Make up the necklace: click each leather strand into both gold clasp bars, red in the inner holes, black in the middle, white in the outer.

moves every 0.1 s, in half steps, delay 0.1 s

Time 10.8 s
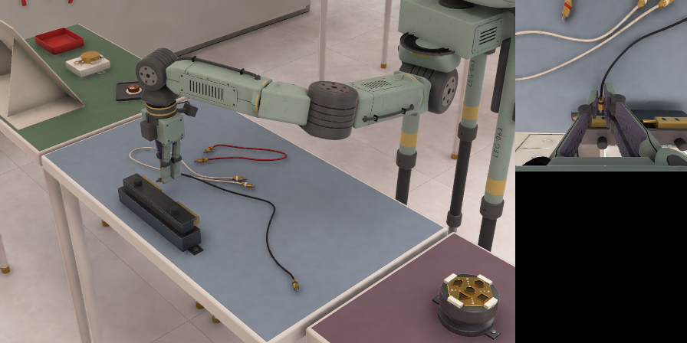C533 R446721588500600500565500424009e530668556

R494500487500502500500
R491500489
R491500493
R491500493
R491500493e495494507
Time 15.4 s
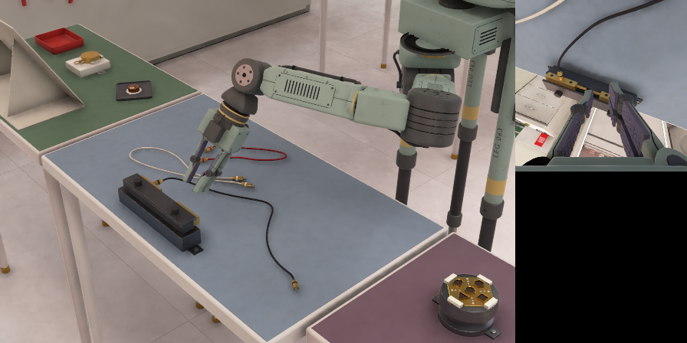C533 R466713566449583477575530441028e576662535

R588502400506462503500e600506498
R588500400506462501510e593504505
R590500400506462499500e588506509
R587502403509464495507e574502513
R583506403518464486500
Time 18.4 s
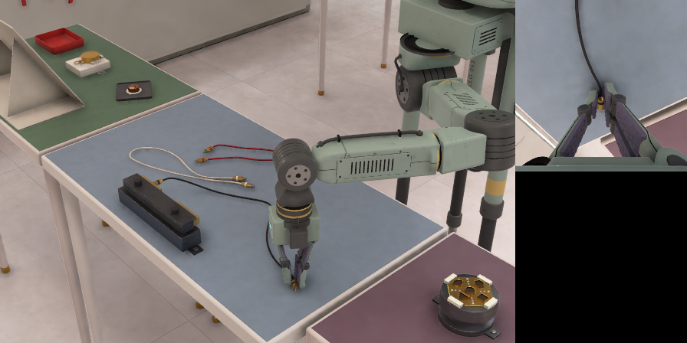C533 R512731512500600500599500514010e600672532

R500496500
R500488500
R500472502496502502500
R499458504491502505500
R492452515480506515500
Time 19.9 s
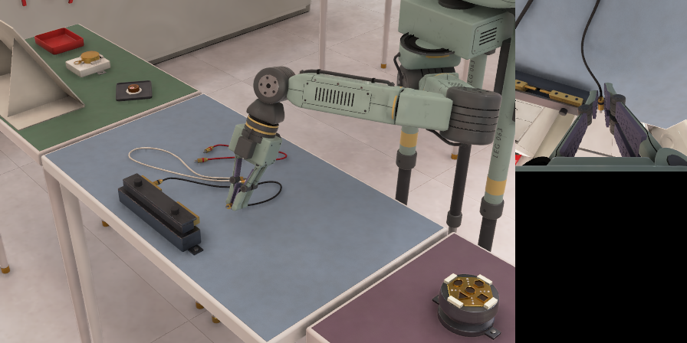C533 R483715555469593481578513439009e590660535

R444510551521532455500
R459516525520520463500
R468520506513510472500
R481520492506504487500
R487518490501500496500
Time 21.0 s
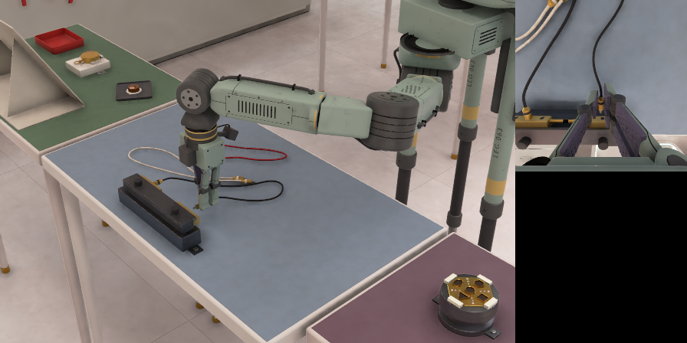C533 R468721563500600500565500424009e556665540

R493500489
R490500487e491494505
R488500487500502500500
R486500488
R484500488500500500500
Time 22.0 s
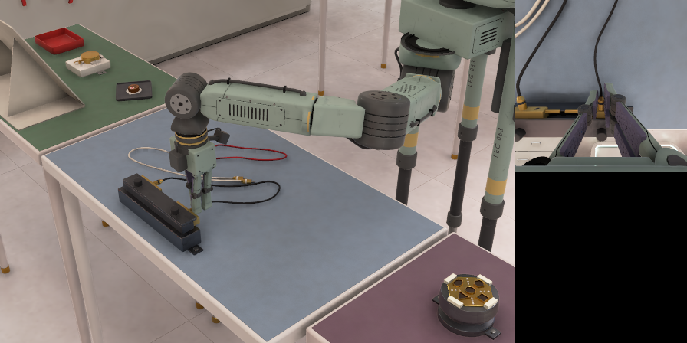C533 R465721559502600501564499424009e552666542

R494502497
R496502500
R498500502
hold
hold
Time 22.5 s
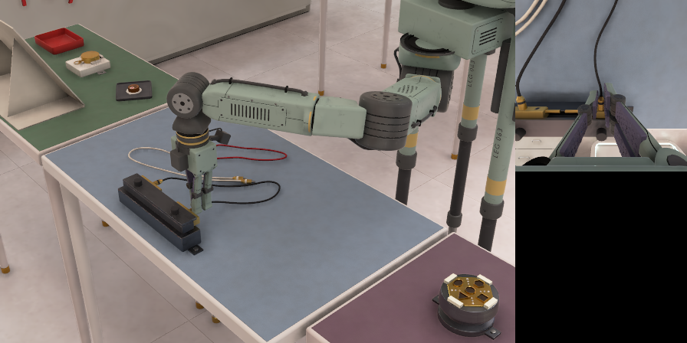C533 R465721559500600500565500424009e553666541

R496500500500500502510
R496500499500500500506
R496500499500502500500
hold
hold
hold
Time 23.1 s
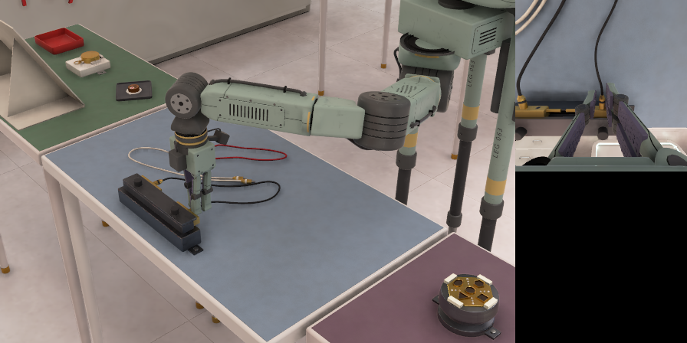C533 R464721559500600500564500423015e552666542

hold
R500496500
R502490500
R504482503
R507474507498500502500
R509472509495502511500e526478495
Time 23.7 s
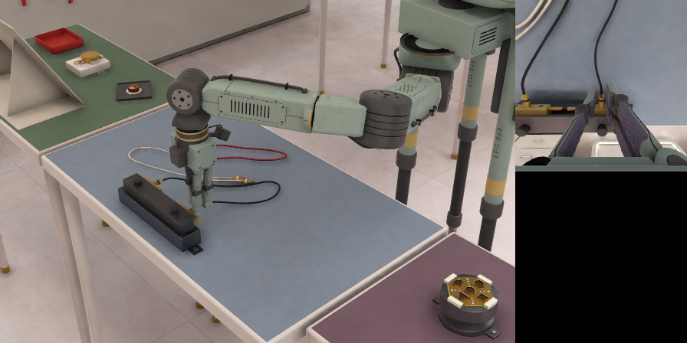C533 R465718559500600500564500423016e553665542

R513474510490506519500e543476489
R516482514482516530500e566482482
R514492518475528541500e582490478
R515498522465542545500e590496477
R515500524459556539503e580500482
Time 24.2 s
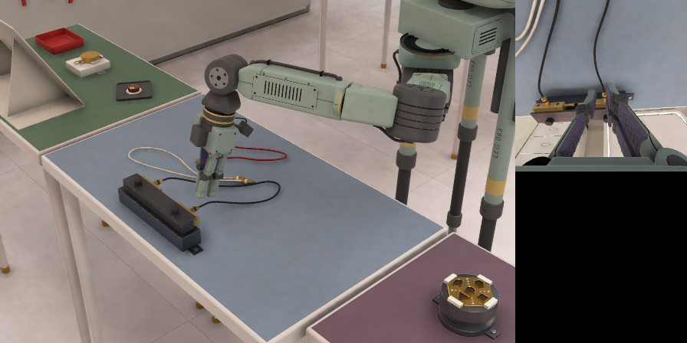C533 R468714563472595486551502414016e567660538

R514502529455568526500e559498491
R514502531455572508506e538490497
R512502531455576494500e518498498
R510502529456574485504e501512496
R510502531455574481500e500506496
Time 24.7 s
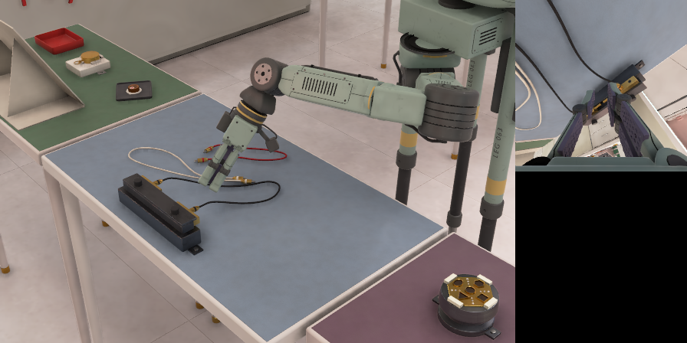C533 R472714571447582478481463409025e580660535

R512500531457574481506e501484506
R512500531455574481500e496500500
R512500529455574481506e492514497
R510502529458574483500e496498502
R509500527456574483505e499486504
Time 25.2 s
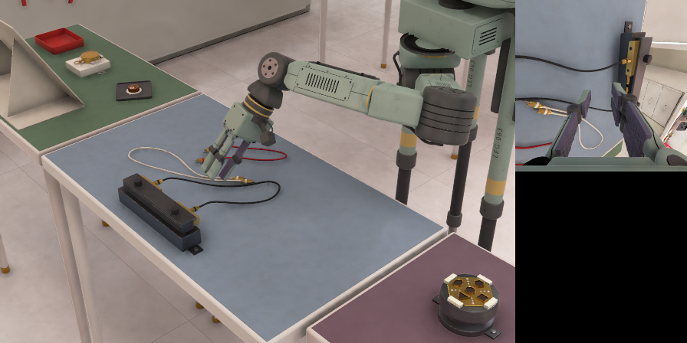C533 R475714579446582481430444457035e579660535

R512500529454574484500e494508497
R512500531456574485505e494508499
R510502529456574485500
R510498529454576486505e495490505
R512500529454574486500e494494503
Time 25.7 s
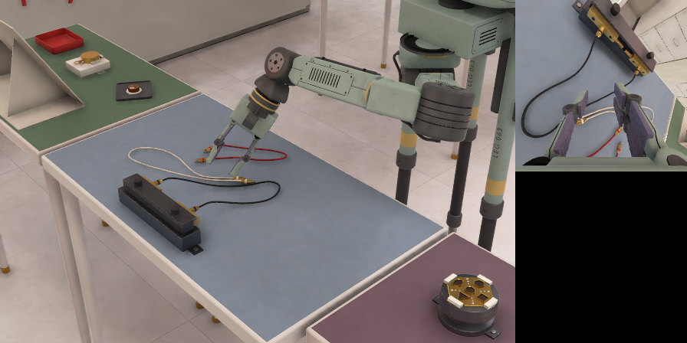C533 R478714588445582484421456543046e578658536

R512500531454576486503e492500501
R510500529458574485500e490496503
R510502529459574481500e484500502
R507506527466574470500e470498506
R505508526474570457500e453492512
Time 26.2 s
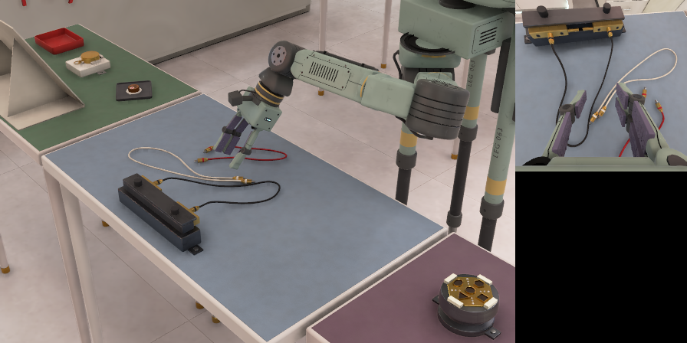C533 R481714595448585488463491592049e576658537

R502512520485562445500
R500518516497550442500
R498520512504536447500
R497518506506522455500
R498512502504510471500
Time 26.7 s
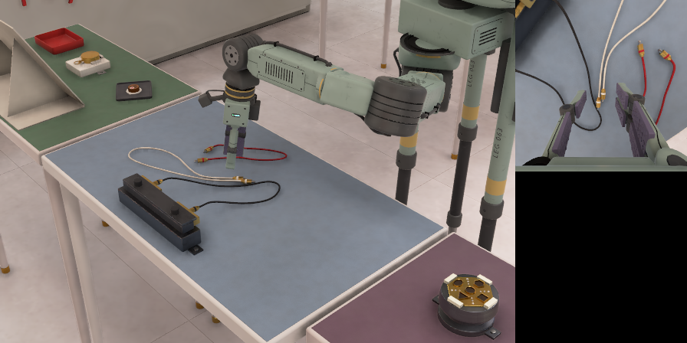C533 R481718599490599498510503600049e558658541

R500508500502504488500
R500504500500500496500
hold
R500500500
Re504490501
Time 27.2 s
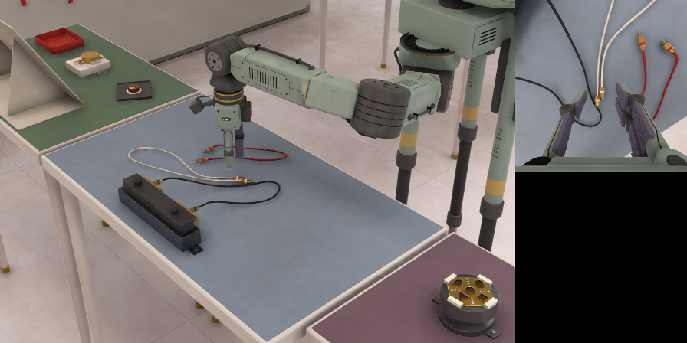C533 R481720600500600500512500599049e552661544

hold
hold
R500510502500500500471
R498520502500500500468
R499526504
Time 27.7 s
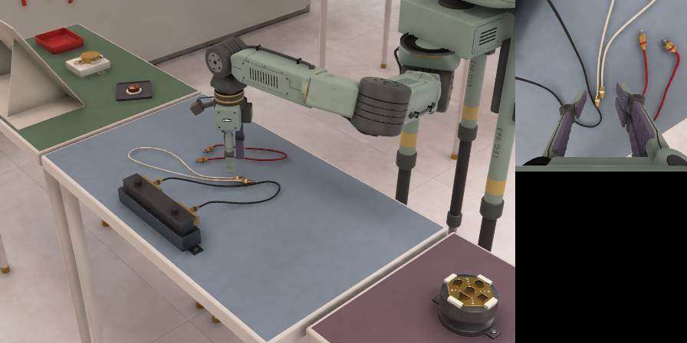C533 R481721600500600500512500599048e552660544

R499528504500502500500
R500528502
R500528500
R500522500
R500516500500500502483
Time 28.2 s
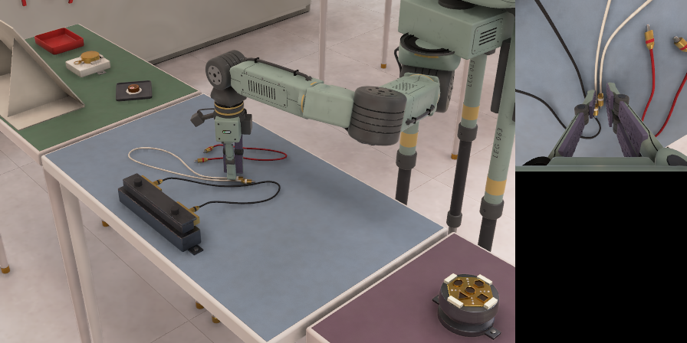C533 R481729600500600500513500599017e550665543

R500510498e506498497
R500504496
hold
hold
hold
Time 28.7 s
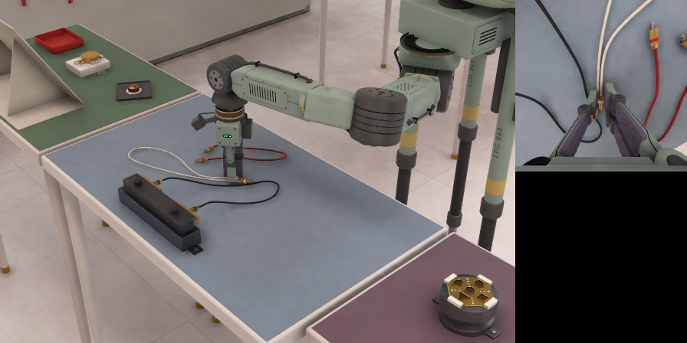C533 R481730600500600500513500599010e551664543

hold
R500496500
R500488500
R500474500500500502500
R502460500499498508500
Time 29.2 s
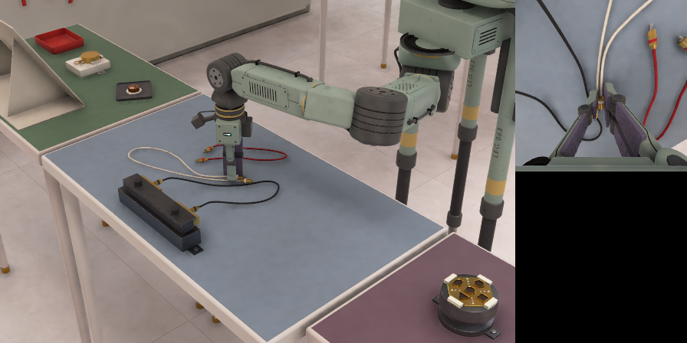C533 R481729600499600500513500599009e551664543

R502452500497492521500e535470494
R500452500494486535500e551466490
R496460500496472549500e560500476
R492468501503458558500e561524470
R488482499515442557500
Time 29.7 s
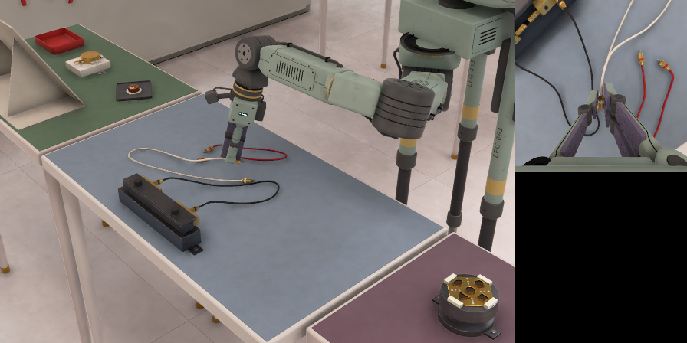C533 R481717600469595494496505600009e561659540

R484494498526432549500
R480500498536428534500
R475502497543426523500
R473502497548426514500
R473500497550426510500
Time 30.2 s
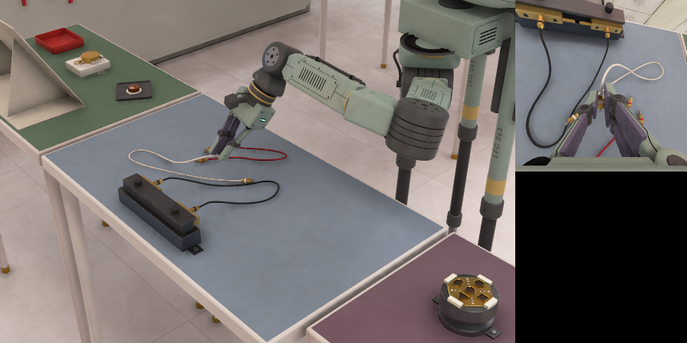C533 R475715599444582490440468573009e567667536

R475500497550428510500e480526500
R475500497550428510500
R475500497550428510500
R473500497550426510500
R473500497550426510500
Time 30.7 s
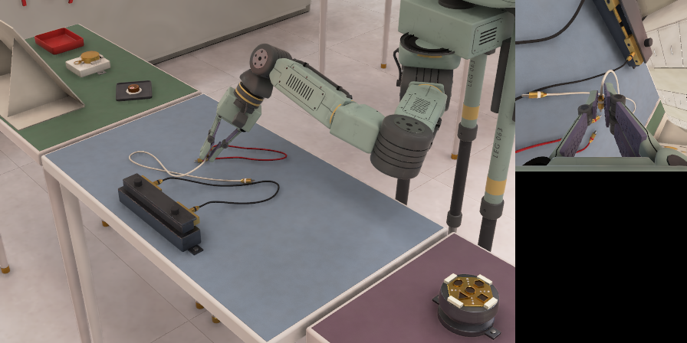C533 R468715598443582490418443499009e561676536

R475500497552426510500e478534505
R475500497552426510500e479530507
R475500497550428510500
R473500497550426510500
R473500497549426508500
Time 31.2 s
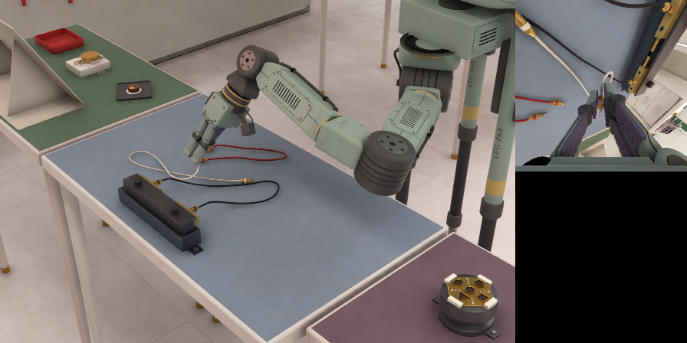C533 R461715598443582490451457424009e554686538

R473500497551426508500e477520511
R475500497551426508500e481516510
R475500497548426500500e470518516
R473500495547428488500e455512526
R473498495541430473500e436494538
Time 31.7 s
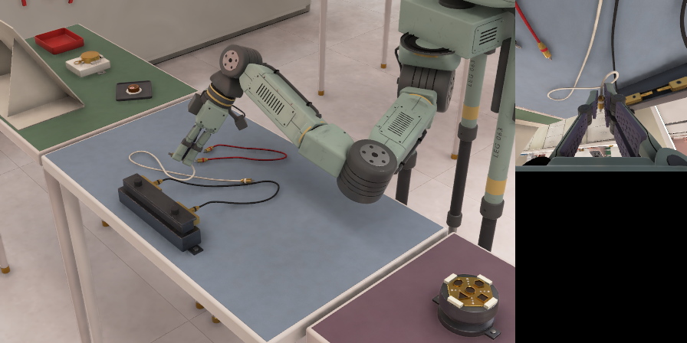C533 R453715597450586491523503403009e544694543

R473500497535436457500e429462545
R475504495526452448500
R477504491518464449500e447412547
R478512489509480463500e463422539
R480510484505490475500e474460531
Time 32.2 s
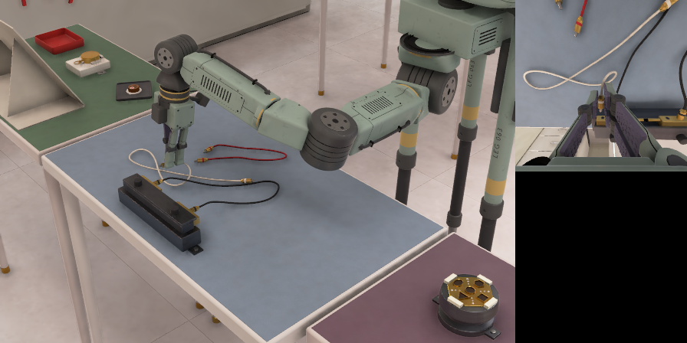C533 R447717595494600498563503423009e528678556

R482518486e484486518
R484518486500500496500e493490509
R491512489500500500500e498496502
R493506495
R498504498
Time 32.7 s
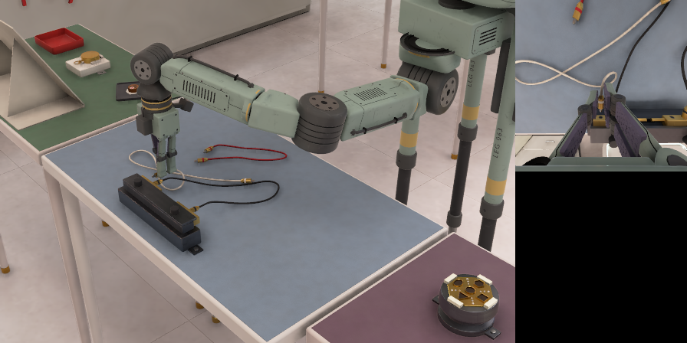C533 R443720592500600500564500424009e525676559

hold
hold
hold
R496500497
R491500493
R489500489
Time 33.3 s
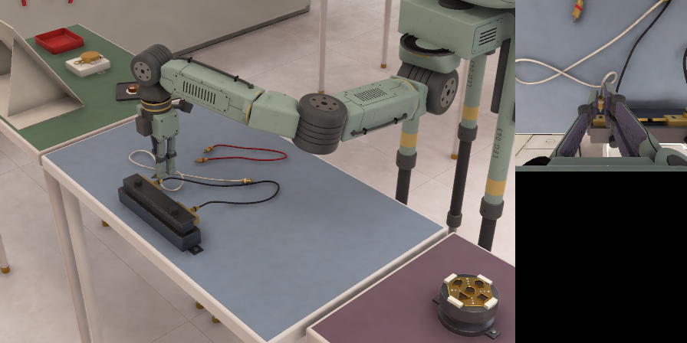C533 R443721592500600500564500424009e525676559

R486500488
R484500488
R484500488500500500500
R484500488
R484502488
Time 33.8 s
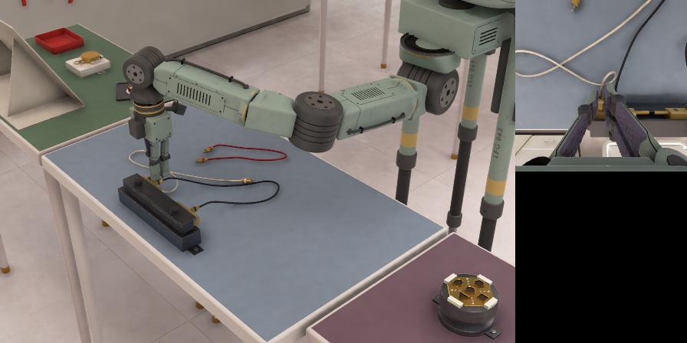C533 R440720589501600500564500423009e523677561

R487502490
hold
R493502495
R496502499
R500502500
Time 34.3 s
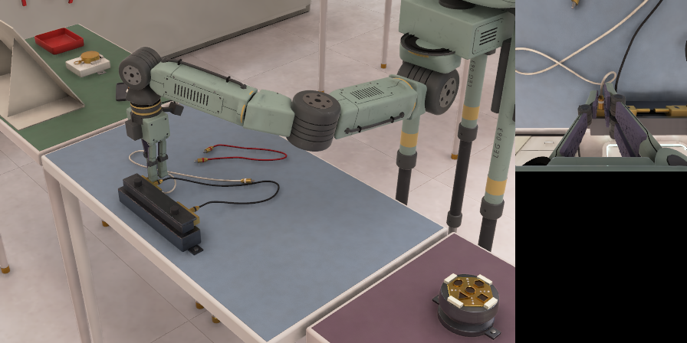C533 R439720589501600500564499424009e523677562

R502502502
hold
hold
R500500500500500498510
R498500498500500498506
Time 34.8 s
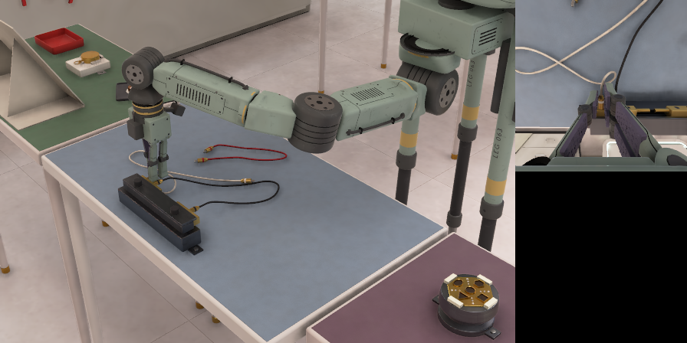C533 R439721589499600500564500424009e523677560

hold
hold
hold
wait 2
R500496500
R500492500
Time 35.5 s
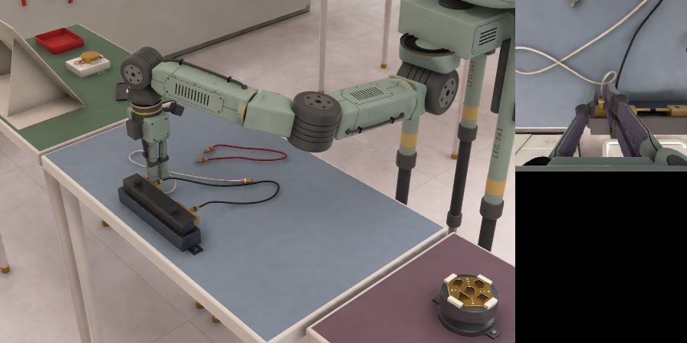C533 R439721589500600500564499424015e523677561

R504482501500500502500
R509476505500502504500e513482490
R525474509498508512500
R546478514495520521517
R587488517491546521500
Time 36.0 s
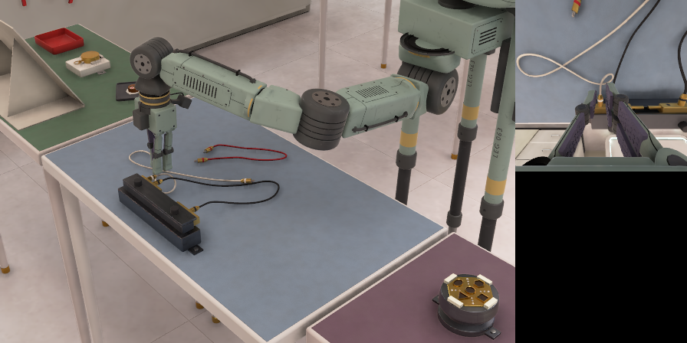C533 R443715590493600498561503421016e526674558

R622502521488568516533e599512423
R640514523487582506500e599514433
R640520521489584493500e583516451
R617522516496574480500e555512471
R594520512500560470500e533482488
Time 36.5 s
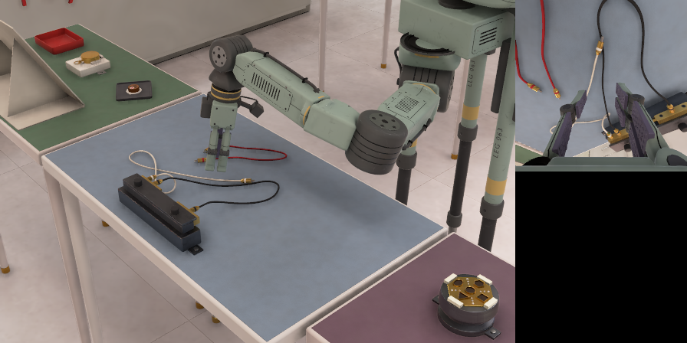C533 R476717595484599497499497400050e550676540

R553514507503536473500e508476501
R521508503502516482500
R502504500503504490500
hold
R500500500
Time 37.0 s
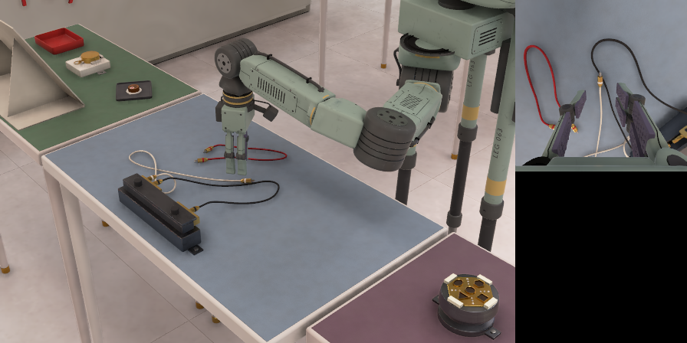C533 R485720597500600500476500403050e554674539

hold
R500502500500500500471
R500510502
R500518502500500500467
R499524504
R499528504498502500500
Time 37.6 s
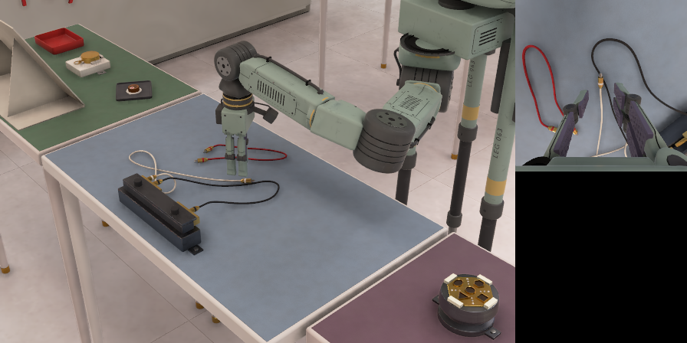C533 R486723597500600500476500403034e553676539

R500530504
R500528502500500500500
R500522500
R500516498500500500483
R500510498
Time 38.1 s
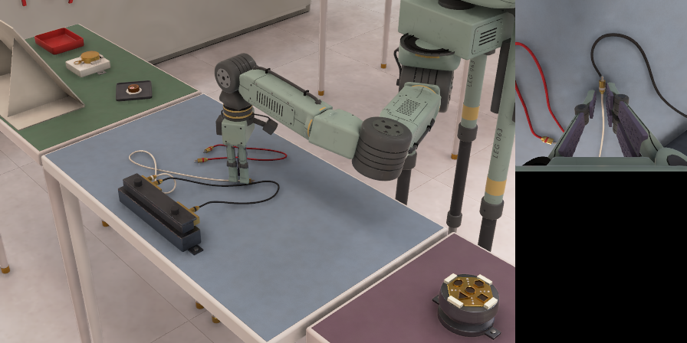C533 R485729598500600500475500403017e553679539

R500502498
R500500498
hold
hold
R500494500
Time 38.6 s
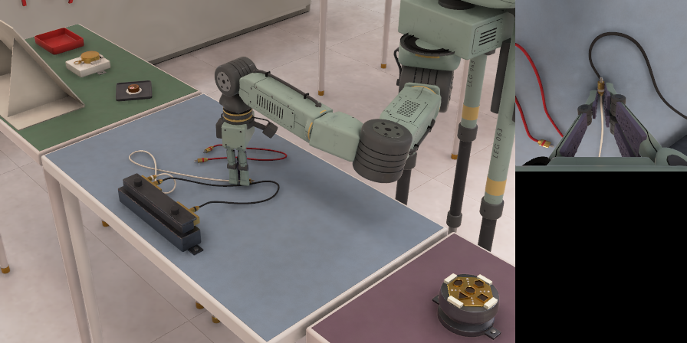C533 R485730597500600500475500403010e553680538

R500488500e502488500
R500474500500500502500e502480502
R500460500499502508500e510478499
R501454496495506521500
R503454492488514534500
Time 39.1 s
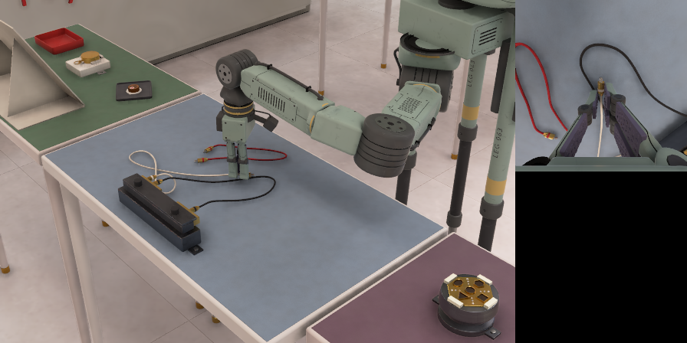C533 R485724597495600499474498403009e556675538

R502458486482528547500
R501468478474540552500
R498482468463554545500e582504478
R495494460454564532500e577500484
R493500457449568512500e559494491
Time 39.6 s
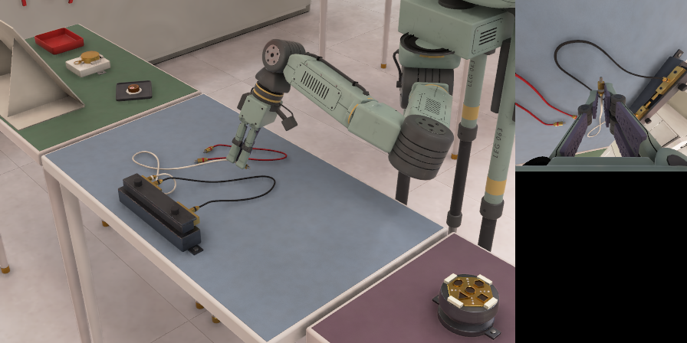C533 R486715592456589487453465419009e572675533

R490502453449568496500e542486497
R490500453450566486500e530476500
R490500453449566482500e525470503
R490500453449568480500e521468505
R488500451449572478500e521468505
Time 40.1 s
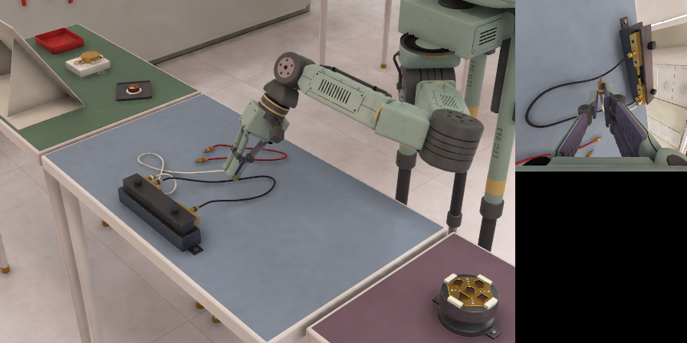C533 R483715580447582480419444484009e583670532

R488500453458570471500
R488498453465568462500
R487498457480566452500
R487498461495560444500
R484502466507548443500
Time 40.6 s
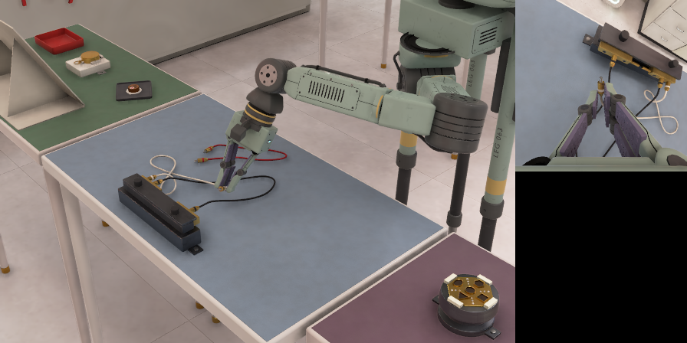C533 R480715567461590482420476555009e583663534

R480506470515536446500
R481512478515520460500
R482518482511510476500
R484518486505504489500
R486518488e484504504
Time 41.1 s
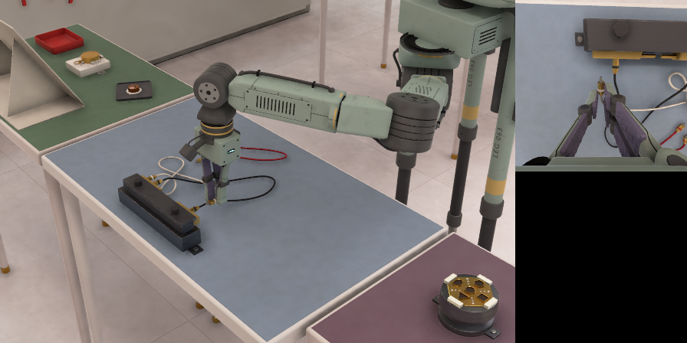C533 R475718560498600500435499576009e563665537

R491512491
R495506495
hold
hold
R500500500
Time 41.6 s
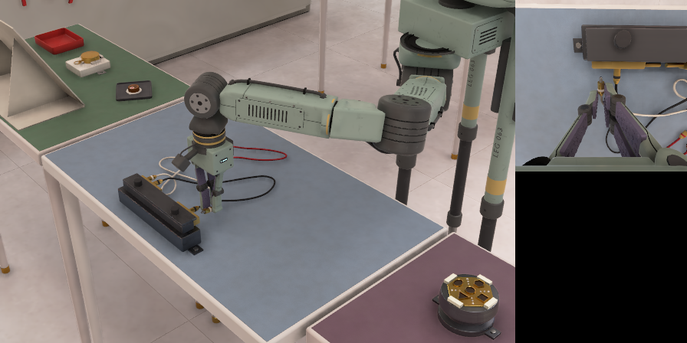C533 R473721557500600500435500576009e561666538

hold
R498500498502500498500
R493500495507500491500
R489500491512500484500
R487500490
R487500490
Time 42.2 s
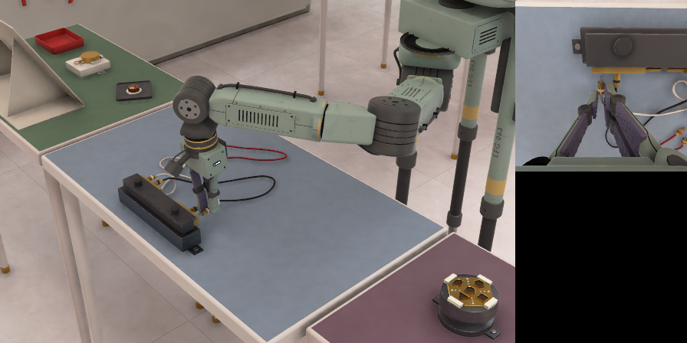C533 R470721556507600506435500576009e555668540

R486500488
R484500486
R482500484
R486500486
R488500487
